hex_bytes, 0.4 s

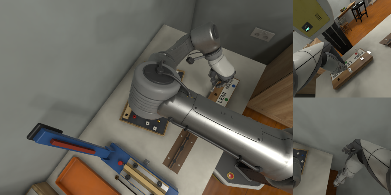R 187 317 533, 0 100 0, -64 0 77, 104, tips 9 -10 133, 25 112 135, 7 113 135, -11 113 131. L 225 642 284, 5 100 -6, -72 8 69, 0, tips 17 -41 134, 17 -59 136, 7 -47 77, -11 -44 69. Camera 778, -12 93 34, 99 13 0

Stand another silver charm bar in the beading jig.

7FA8008008008008000008008008008008008008008008008008008006E171B8D67F07CB606FEE800800800800800800800800800800800800
